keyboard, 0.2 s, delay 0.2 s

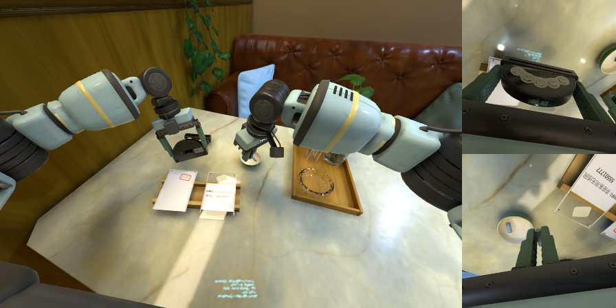R 53 356 348, -14 98 17, -80 -1 -60, 9. L -144 349 378, 26 95 -17, 96 -24 12, 107. Base. Head 8 45. Camera 458, 0 70 71, 100 0 0

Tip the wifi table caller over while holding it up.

R> a3 r6 s11 i3 q8 x9 L> d8 r1 s10 k2 q3 l2 x10
